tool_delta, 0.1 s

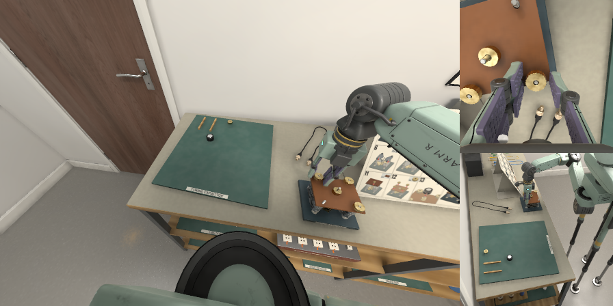R 279 398 270, 0 100 0, -91 0 40, 34. Base. Camera 494, 0 74 67, 100 0 0

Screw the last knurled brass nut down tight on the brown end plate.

R500500488500500500504 B500500500
